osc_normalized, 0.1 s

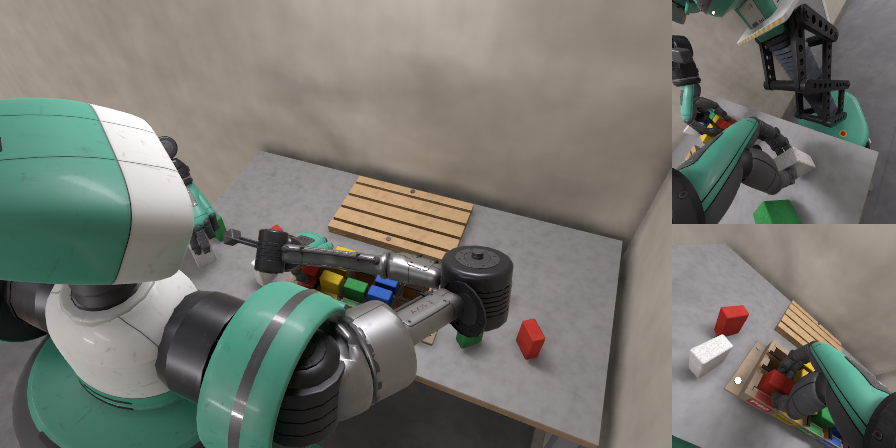R 362 -16 75, 2 -1 -100, 100 0 2, 24, tips 15 27 124, 24 67 126, 6 67 125, -10 42 56, -22 42 51. L 345 259 66, 0 1 -100, 57 82 1, 22, tips 15 -27 125, 24 -64 126, 7 -65 126, -10 -40 66, -22 -39 60. Base. Camera -146 -391 882, 59 34 -73, 42 -90 -8

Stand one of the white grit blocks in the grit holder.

[0.001, 0.000, 0.049, 0.000, 0.000, 0.000, 0.34, 0.000, -0.020, 0.000, 0.000, 0.023, 0.000, -0.001, 0.017, 0.000, 0.001, 0.003, 0.007, 0.000, 0.000, 0.000, 0.000, 0.000, 0.000, 0.000, 0.000, 0.000, 0.85, 0.006, -0.035, -0.012, 0.001, 0.013, -0.004, -0.006, 0.012, -0.005, 0.000, 0.003, -0.017, 0.000, 0.000, -0.006, 0.000, 0.000, 0.000]
